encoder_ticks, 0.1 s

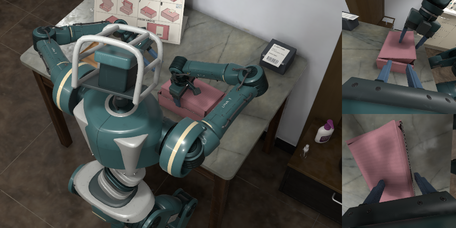R joints 101 12 -111 109 -95 71 9, 385 1 106, 16 -1 -99, -99 3 -16, 80. L joints 69 66 -84 101 140 -55 -83, 430 166 147, -2 -86 -50, -100 3 -1, 39. Torso joints 348. Base. Camera -570 -594 1569, 48 33 -82, 55 -83 -1
3201,2189,786,3292,969,2854,2153,80,2833,2794,1093,3198,3638,1426,1109,39,348,0,0,2048

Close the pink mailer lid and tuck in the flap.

3164,2195,798,3240,1049,2859,2072,79,2846,2804,1087,3195,3649,1411,1103,39,349,0,0,2048
